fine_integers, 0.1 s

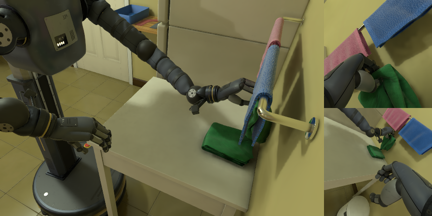R 411 -292 952, 20 17 -96, 74 61 26, 41, tips 15 19 124, 21 75 125, 4 75 125, -12 76 121, -27 77 109. L 830 20 1008, 96 -11 -25, -25 3 -97, 5, tips 15 -40 123, 22 -59 125, 3 -60 125, -12 -55 122, -27 -56 109. Base. Camera 717 -635 1422, -25 75 -61, 94 34 4
41078,-29184,95153,12840,27203,3676,4104,1469,1888,12407,2098,7477,12497,390,7506,12528,-1240,7577,12145,-2709,7738,10911,82971,1989,100792,-13279,14803,-11512,490,1491,-3981,12283,2166,-5927,12525,350,-6014,12523,-1247,-5483,12206,-2725,-5561,10911,0,0,0

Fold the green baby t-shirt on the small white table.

41074,-29188,95151,12841,27203,3676,4127,1479,1889,12409,2094,7443,12494,393,7494,12523,-1235,7551,12157,-2718,7715,10910,82964,1983,100806,-13275,14793,-11518,0,1728,-5225,11799,2054,-4991,12173,396,-5540,12320,-1226,-5469,12111,-2718,-5557,10912,-1,0,0
